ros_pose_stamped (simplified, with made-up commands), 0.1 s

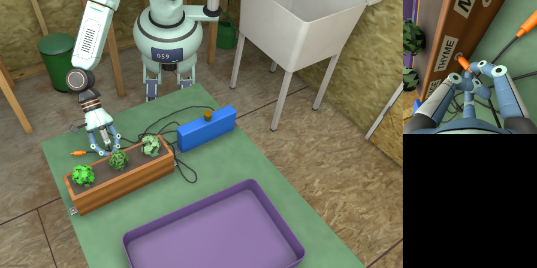R 663 -157 852, 61 35 -71, -63 -34 -70, 16, tips 0 28 101, 9 3 143, -9 3 143. Base. Camera 1308 81 1723, -64 5 -77, 3 100 4
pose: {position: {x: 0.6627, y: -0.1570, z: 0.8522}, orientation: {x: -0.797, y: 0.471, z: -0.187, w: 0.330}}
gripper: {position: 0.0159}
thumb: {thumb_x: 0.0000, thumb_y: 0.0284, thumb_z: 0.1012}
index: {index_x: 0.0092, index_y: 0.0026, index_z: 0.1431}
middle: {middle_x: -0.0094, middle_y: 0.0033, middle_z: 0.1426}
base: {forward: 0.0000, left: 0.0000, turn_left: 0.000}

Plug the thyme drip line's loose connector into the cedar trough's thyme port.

pose: {position: {x: 0.6699, y: -0.1525, z: 0.8542}, orientation: {x: -0.797, y: 0.471, z: -0.187, w: 0.330}}
gripper: {position: 0.0015}
thumb: {thumb_x: 0.0000, thumb_y: 0.0283, thumb_z: 0.1021}
index: {index_x: -0.0018, index_y: 0.0020, index_z: 0.1377}
middle: {middle_x: 0.0015, middle_y: 0.0019, middle_z: 0.1371}
base: {forward: -0.0001, left: 0.0000, turn_left: 0.000}
